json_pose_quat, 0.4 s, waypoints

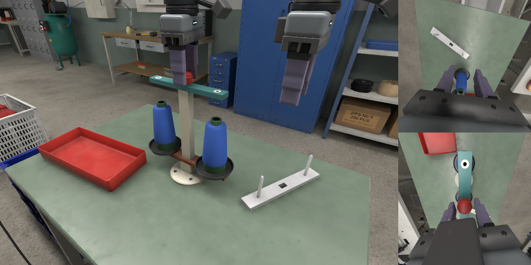R 423 31 1030, 0 0 -100, -100 -4 1, 44. L 446 261 1037, 0 0 -100, 99 -15 0, 46. Base. Camera 832 270 1171, -76 -38 -52, -45 90 -1
{"right": {"position": [0.423, 0.031, 1.030], "rotation": [0.002, 0.722, -0.692, -0.002], "gripper": 0.044}, "left": {"position": [0.446, 0.261, 1.037], "rotation": [0.001, 0.757, 0.653, 0.000], "gripper": 0.046}, "base": [0.000, 0.000, 0.000]}

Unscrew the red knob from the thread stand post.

{"right": {"position": [0.422, 0.031, 1.030], "rotation": [0.000, 0.693, -0.721, 0.000], "gripper": 0.000}}
